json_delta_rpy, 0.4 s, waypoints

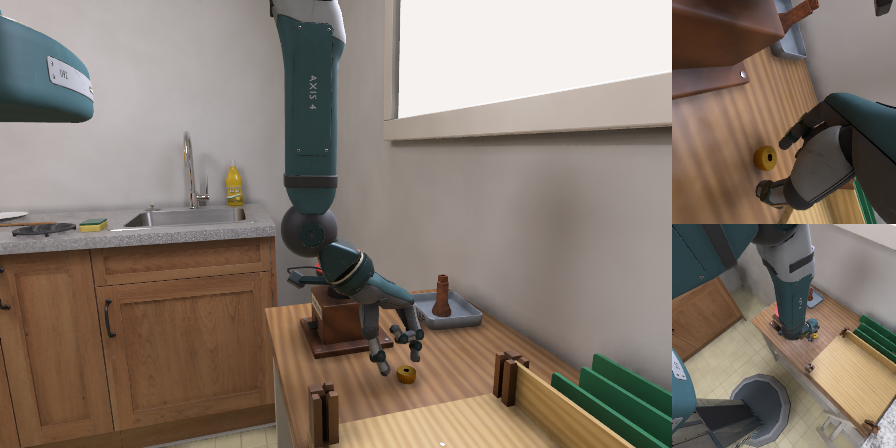R 543 -106 885, 8 -34 -94, 97 23 0, 27, tips 15 18 124, 15 76 125, 6 44 74. Base. Camera 271 -562 1189, 35 92 -19, 93 -36 -1

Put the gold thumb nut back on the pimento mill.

{"arm": {"position": {"x": 10.1, "y": 1.6, "z": -16.6}, "rotation": {"roll": -0.1, "pitch": 0.0, "yaw": 0.4}, "grip": 0.26, "thumb": {"thumb_x": 0.2, "thumb_y": 1.2, "thumb_z": -0.1}, "index": {"index_x": 0.3, "index_y": -1.2, "index_z": -0.1}, "middle": {"middle_x": 0.0, "middle_y": 0.0, "middle_z": 0.6}}, "base": {"forward": -0.1, "left": 0.0, "turn_left": 0.0}}
